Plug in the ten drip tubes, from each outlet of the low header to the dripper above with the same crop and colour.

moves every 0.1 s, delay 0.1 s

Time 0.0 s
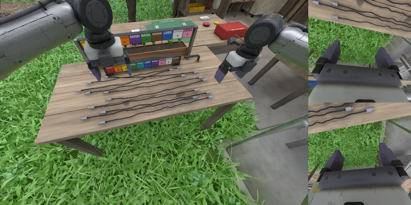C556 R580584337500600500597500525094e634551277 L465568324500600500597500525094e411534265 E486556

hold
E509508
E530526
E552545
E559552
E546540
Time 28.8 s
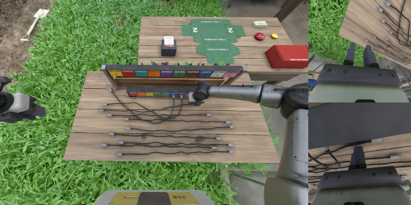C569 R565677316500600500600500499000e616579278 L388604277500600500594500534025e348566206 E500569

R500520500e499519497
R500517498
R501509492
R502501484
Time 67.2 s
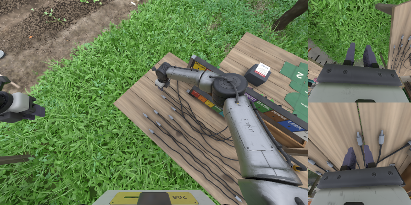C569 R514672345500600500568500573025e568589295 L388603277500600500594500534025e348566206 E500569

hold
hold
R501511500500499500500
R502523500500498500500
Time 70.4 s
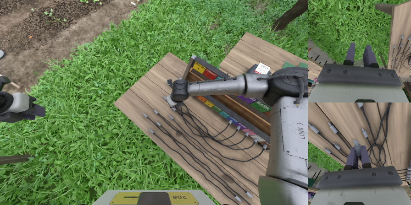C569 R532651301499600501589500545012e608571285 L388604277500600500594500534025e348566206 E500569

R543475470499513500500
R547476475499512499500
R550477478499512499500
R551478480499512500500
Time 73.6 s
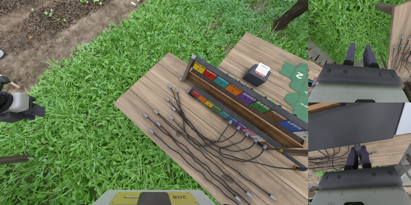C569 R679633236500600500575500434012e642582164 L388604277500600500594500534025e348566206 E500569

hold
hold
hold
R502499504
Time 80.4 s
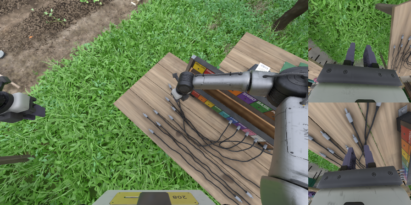C569 R533657318500600499586500551025e597575290 L388604277500600500594500534025e348566206 E500569

R481538514501489500500
R493531506500492500500
R501519502500496500500
hold
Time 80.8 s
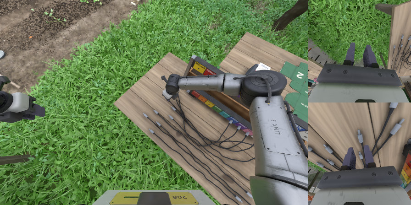C569 R525672323500600499578500563025e588584292 L388603277500600500594500534025e348566206 E500569

hold
hold
hold
hold
hold
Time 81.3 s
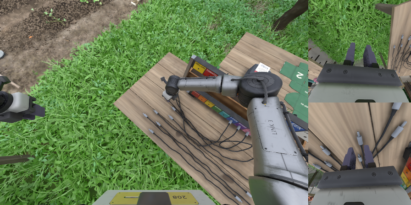C569 R526672323500600500578500563025e588584292 L388603277500600500594500534025e348566206 E500569

R501500500
hold
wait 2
R500506500500499500500
R501513501500498500500
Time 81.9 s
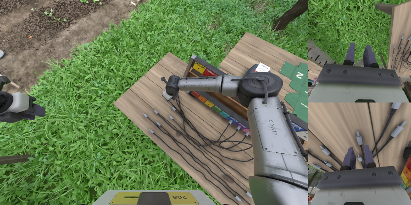C569 R526673323500600500577500563025e588584292 L388604277500600500594500534025e348566206 E500569

R501520500500498500500
R501522500500498500500
R501520500
R500516500e493508500
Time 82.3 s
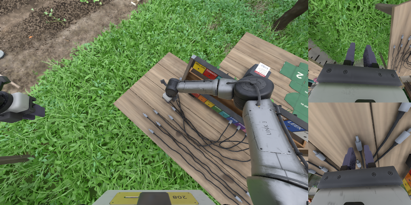C569 R526681324500600500576500565025e586590291 L388603277500600500594500534025e348566206 E500569

R500509500
R500504500
hold
R501500500500500500475
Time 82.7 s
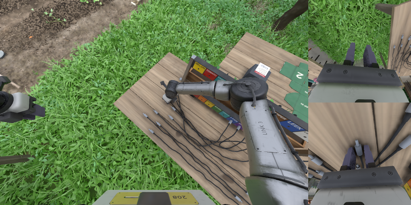C569 R526684323500600500576500565025e585591291 L388604277500600500594500534025e348566206 E500569

hold
hold
hold
hold
hold
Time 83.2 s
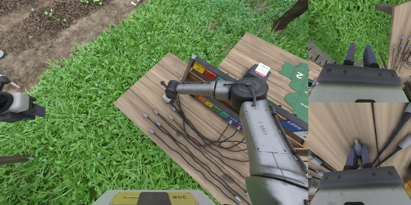C569 R527684323500600500576500565012e585591291 L388604277500600500594500534025e348566206 E500569

hold
hold
R500489499
R502476496500501500500
R509465488501505500500
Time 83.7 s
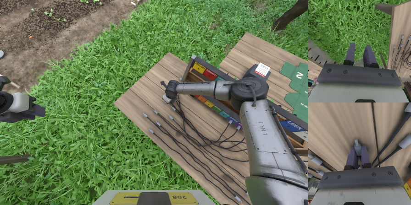C569 R527681323500600500576500565012e587588291 L388604277500600500594500534025e348566206 E500569

R517462478500509500500
R522461470499511500500e537471490
R524462467499512500500e538470487
R525462466499513500500
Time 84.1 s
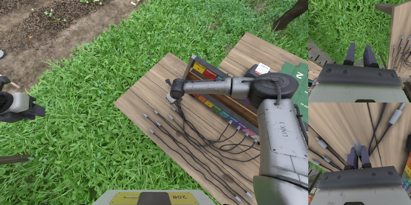C569 R533665314500600501583500555012e602576288 L388604277500600500594500534025e348566206 E500569

R527463466499513500500
R530464467499513500500
R532466469499514499500
R535468470499514499500
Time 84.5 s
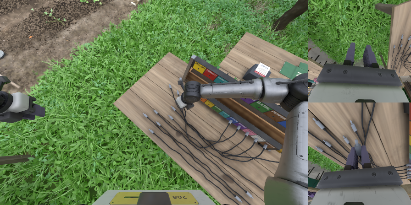C569 R545650300499600500592500539012e618568278 L388604277500600500594500534025e348566206 E500569

R538470471500513500500e540481462
R542472473500513500500
R544473475499513500500
R545476476499513500500
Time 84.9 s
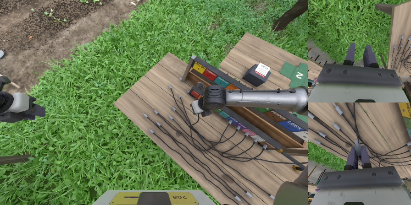C569 R561638289500600501598500521012e635562260 L388604277500600500594500534025e348566206 E500569

R545477477499513499500
R546479477499513499500
R547480476500513500500
R548483474500514500500
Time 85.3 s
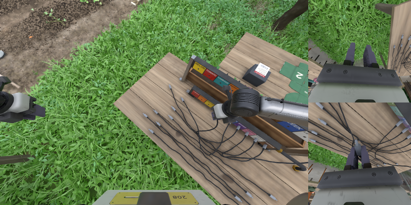C569 R580628279500600500600500502012e648562233 L388604277500600500594500534025e348566206 E500569

R548486473500514499500
R547490473499513499500
R548492473499513500500e502523428
R549495472500513500500
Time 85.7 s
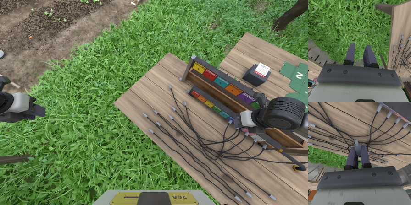C569 R599623268500600500599500483012e653570203 L388604277500600500594500534025e348566206 E500569

R548497470500513500500
R548499470499513499500
R548499471499513499500e485516445
R549499471500513499500e482515452
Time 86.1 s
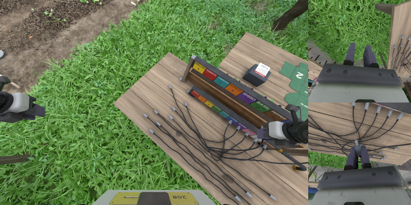C569 R619621256499600500593501464012e648578177 L388604277500600500594500534025e348566206 E500569

R549500472500513499500e482513458
R550503474500513499500e483509467
R551506478500513500500e487504476
R551512486500513500500e493502487
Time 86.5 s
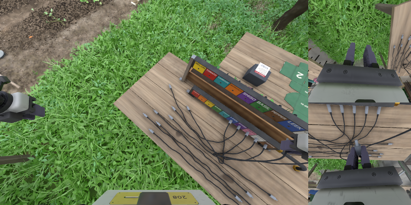C569 R640622244500600500585501448012e641582162 L388604277500600500594500534025e348566206 E500569

R550517494499512499500e499503498
R543519505500509499500
R535518514500506499500
R526515519
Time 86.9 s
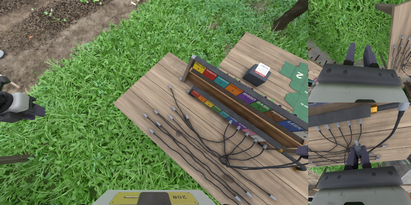C569 R659629243499600500576501435012e642582164 L388604277500600500594500534025e348566206 E500569

R518511518
R509506511
hold
hold
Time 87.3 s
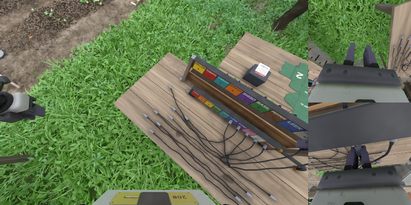C569 R665633248500600500575500434012e645581169 L388604277500600500594500534025e348566206 E500569

hold
hold
hold
hold
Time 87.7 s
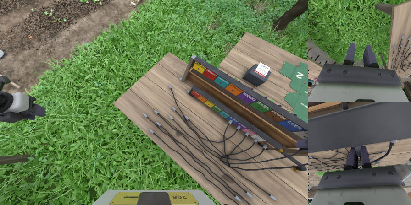C569 R665633248500600500575500434012e645581169 L388604277500600500594500534025e348566206 E500569

hold
hold
hold
hold
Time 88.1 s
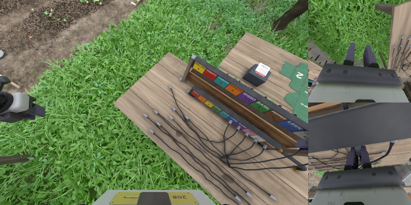C569 R665633248500600500575500434012e645581169 L388604277500600500594500534025e348566206 E500569

hold
hold
hold
R503499503
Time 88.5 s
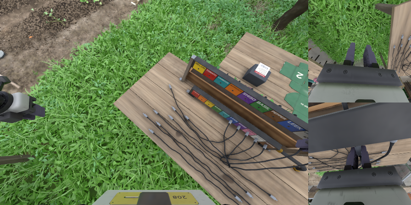C569 R665633248500600500575500434012e645581169 L388604277500600500594500534025e348566206 E500569

R505498507
R508498510
R510499511e504501511
R512498513
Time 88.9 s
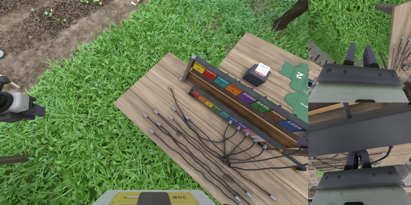C569 R667632251499600499575500434012e646580173 L388604277500600500594500534025e348566206 E500569

R514496516502500498500
R514495516
R515495517
R513494515
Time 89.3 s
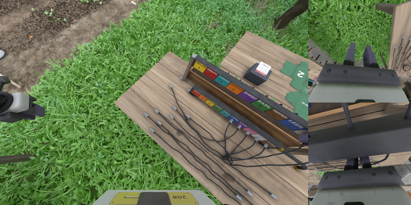C569 R670632254498600498575500434012e648579178 L387603277500600500594500534025e348566207 E500569

R512494513
R506496506
R500498499503500498500
R498499498
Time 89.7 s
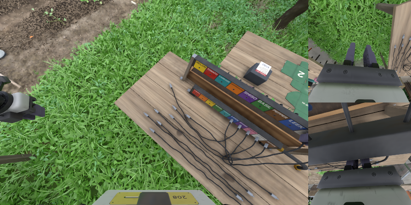C569 R669632253499600498575500434012e647580176 L388603277500600500594500534025e348566207 E500569

hold
R498498500501500499500
hold
R498498499
